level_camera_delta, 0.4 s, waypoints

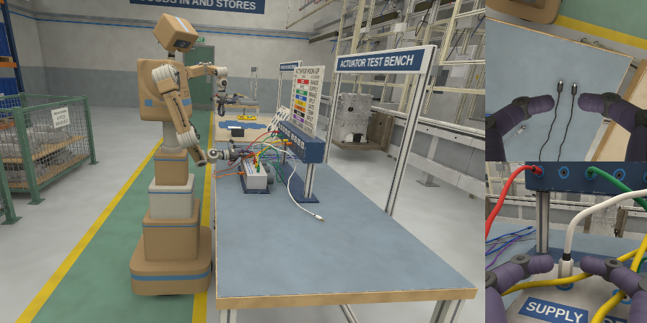R 81 434 1474, 95 -4 31, 31 -3 -95, 24, tips 0 -20 130, 0 21 131. L -140 310 1945, 0 100 -1, -38 1 92, 22, tips 0 19 130, 0 -19 131. Base. Camera 550, 2 32 95, 100 -5 0

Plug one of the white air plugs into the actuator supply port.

R500494499502501499497t500500500i500496500 L500500500500500500500t500500500i500499500
